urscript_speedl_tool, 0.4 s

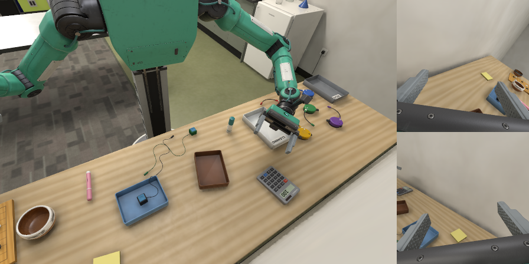R -481 322 277, 86 12 -49, -41 -40 -82, 110. L 273 481 398, -48 14 -87, -86 -27 43, 110. Camera 1542, 4 75 66, 100 -6 0

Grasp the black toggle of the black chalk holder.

speedl(in_tool([0.058, 0.026, -0.007, 0.00, 0.00, 0.00]), a=5) # right
rq_move(0) # right
speedl(in_tool([0.000, 0.000, 0.000, 0.00, 0.00, 0.00]), a=5) # left
rq_move(0) # left
